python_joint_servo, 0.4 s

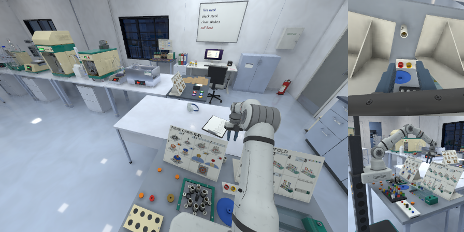R joints 4 51 70 -5 79 -14, 654 -59 237, -34 -7 -94, 21 -98 0, 35. Torso joints 592. Base. Camera 7 174 858, 77 22 -60, 28 -96 0
arm.servo_j([0.065, 0.891, 1.219, -0.093, 1.376, -0.244])
arm.gripper.move(0.035)
torso.move(0.592)
base.move(0.000, 0.000, 0.000)

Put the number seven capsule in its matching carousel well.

arm.servo_j([0.068, 0.987, 1.306, -0.100, 1.190, -0.229])
